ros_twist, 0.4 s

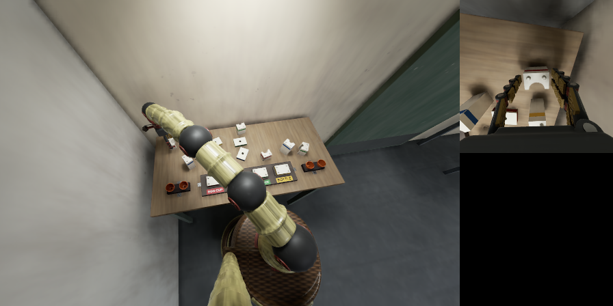R 581 619 879, -1 0 -100, 92 38 -1, 71. Camera 45 204 1722, 49 2 -87, 5 -100 1

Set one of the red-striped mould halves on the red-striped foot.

twist: {linear: {x: 0.000, y: -0.002, z: -0.019}, angular: {x: -0.01, y: 0.00, z: 0.00}}
gripper: {position: 0.050}
